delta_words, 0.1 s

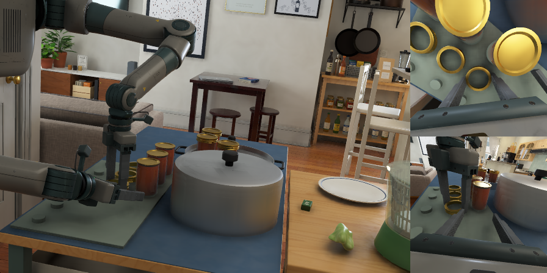R -166 494 1211, 48 34 81, 86 0 -51, 86. L -210 511 1309, 0 100 0, 56 0 -83, 74. Base. Camera 535, 3 25 97, 99 -10 0

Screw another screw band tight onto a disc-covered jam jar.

R away 1 L up 5 tipaway 0 close 6 B500500500
